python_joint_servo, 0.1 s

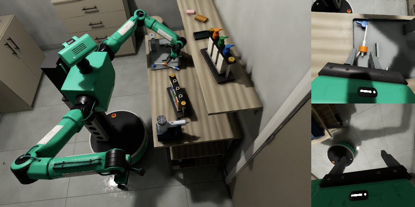R joints 18 116 -8 105 117 -95 10, 403 -564 331, 0 0 -100, 0 -100 0, 110. L joints 107 60 -126 89 -67 97 24, 491 458 67, -53 -1 -85, -2 100 -1, 42. Torso joints 529. Base. Camera 650 -773 1250, -15 55 -82, 99 11 -10
right.servo_j([0.318, 2.027, -0.132, 1.827, 2.046, -1.655, 0.174])
right.gripper.move(0.110)
left.servo_j([1.860, 1.051, -2.205, 1.561, -1.174, 1.701, 0.420])
left.gripper.move(0.042)
torso.move(0.529)
base.move(0.000, 0.000, 0.000)

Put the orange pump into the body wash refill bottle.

right.servo_j([0.316, 2.027, -0.131, 1.827, 2.046, -1.655, 0.174])
left.servo_j([1.837, 1.043, -2.208, 1.549, -1.179, 1.689, 0.415])
left.gripper.move(0.039)
